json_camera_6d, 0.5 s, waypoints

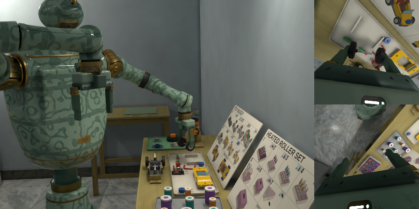R -187 24 960, 3 98 18, 63 -16 76, 110. L 142 187 1575, 7 98 18, 44 13 -89, 91. Base. Camera 569, -4 -98 -17
{"right": {"position": [-0.187, 0.024, 0.960], "rotation": [-0.776, -0.084, 0.624, 0.629, -0.158, 0.761], "gripper": 0.110}, "left": {"position": [0.142, 0.187, 1.575], "rotation": [0.893, -0.143, 0.427, 0.444, 0.128, -0.887], "gripper": 0.091}, "base": [0.000, 0.000, 0.000]}

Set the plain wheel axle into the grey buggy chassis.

{"right": {"position": [-0.187, 0.023, 0.960], "rotation": [-0.777, -0.080, 0.625, 0.629, -0.159, 0.761], "gripper": 0.110}, "left": {"position": [0.052, 0.207, 1.478], "rotation": [0.426, -0.197, 0.883, 0.900, -0.009, -0.437], "gripper": 0.087}, "base": [0.000, 0.000, 0.000]}
